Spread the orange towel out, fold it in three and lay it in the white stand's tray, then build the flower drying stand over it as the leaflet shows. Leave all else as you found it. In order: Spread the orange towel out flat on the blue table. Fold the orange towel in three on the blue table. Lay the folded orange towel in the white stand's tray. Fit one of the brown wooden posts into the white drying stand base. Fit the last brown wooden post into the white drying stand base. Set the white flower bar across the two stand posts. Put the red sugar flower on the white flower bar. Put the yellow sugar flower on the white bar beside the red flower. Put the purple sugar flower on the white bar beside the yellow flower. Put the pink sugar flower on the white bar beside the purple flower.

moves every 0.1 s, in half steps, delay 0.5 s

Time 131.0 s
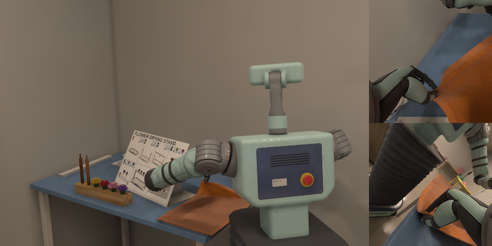C513 R568689683494599490448488415000t513528605i514545605m505536562e641634672 L522675701484598514469508405000t514468603i518454604m506462553e469643621

Rt501512496i502490496m500500499
Rt502520492i503482492m500500497
R500502496t503525490i505478489
R499496490502500500500t502526490i504478489m500500497 L500494498
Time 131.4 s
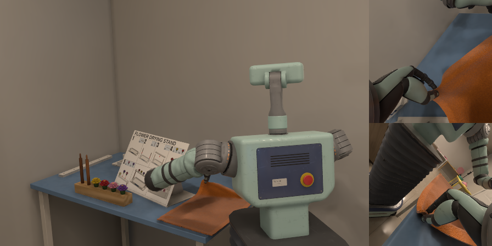C513 R568689683494599490448488415000t512529606i514543605m505536562e641634672 L522675701484598514469508405000t514468603i518454604m506462553e469643621

R496486485504502498500m500500497 L500492496
R490468481509504495500 L501490492
R487454474511506493500m500500497 L499488490498500502500
R485450470513508493500 L499486490
R483450468513508493500m500500497 L499486488
R480454462513506493500 L492486481502500498500
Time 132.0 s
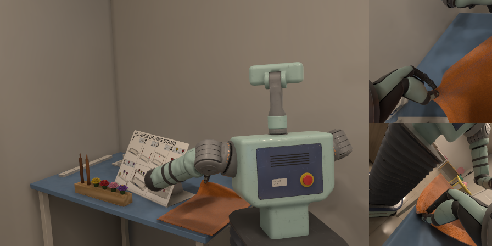C513 R568688682494599491448489415000t513531605i514543605m505536559e642634672 L521674701484598514469508405000t514468603i518454604m506462553e469643621

R475462455513504493500 L485486472506500497500
R470468448511502493500m500501499 L476484461511500495500
R464472444511500495500m500501499 L471484452511502493500
R464478442511500495500 L467486450513502491500i499516493
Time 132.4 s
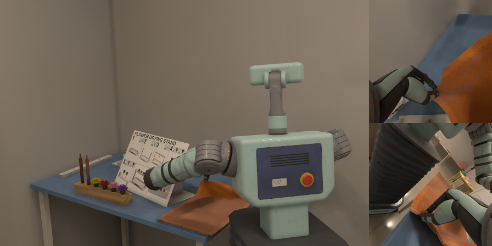C513 R565679677499600501443500418000t513531605i514543605m505536556e644627674 L521672699483598513469507405000t514468603i518454604m506462553e468641621

R466486442509500495500m500501499 L467490450513500491500
R466496444509500495500 L469500450511500493500t501484494
R468506446511500495500 L469510450511502493500t502483493
R468514448510500497500 L467516450513502493500i502517492
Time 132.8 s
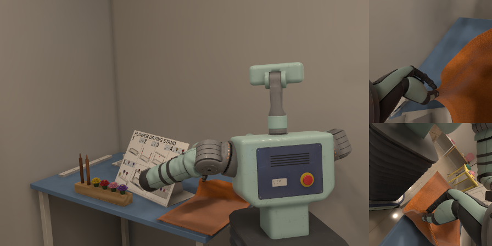C513 R559671667505599510441511420000t512531605i514543605m505537554e639620676 L517670693486597518469514406000t514468603i518453604m506462553e461641611

R469518450508500497500 L467520450513500493500
R471520452508500497500 L469522452511500493500
R475522455508500497500 L473522457509500495500
R480524464506500497500 L480524466509500495500
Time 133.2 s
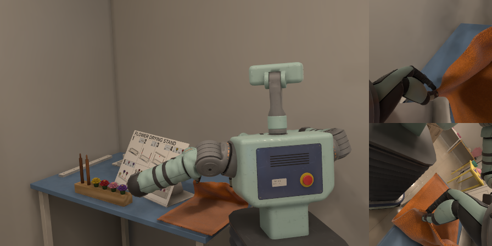C513 R551670655509598518442520421000t512531606i514542605m505538553e628617677 L510669682493596528469524408000t512467603i515453605m506462553e453639593

R483526472506500497500 L483526472508500497500
R487526476506500499500 L485528474506500497500
R488522479504500498500 L489526477504500496500
R494516483504500498500 L492518483504500498500
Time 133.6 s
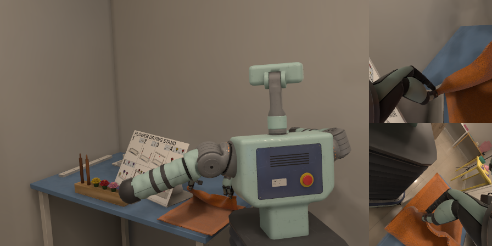C513 R544675644512596525442527423000t512531606i514542605m505538553e617618674 L503674671498593536470534411000t511467603i514453605m506462553e450638575

R497510490 L495510489
hold
hold
R502498498
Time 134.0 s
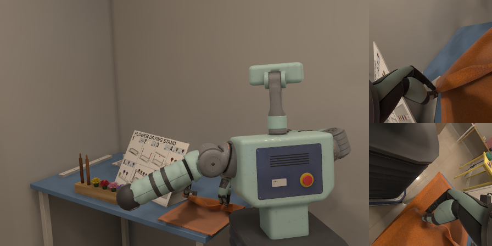C513 R540681638514595529443532424000t512531606i514542605m505538553e610620672 L499680665501591541471540413000t511467603i514453605m506462553e452639565

hold
hold
hold
R501496494 L502498502
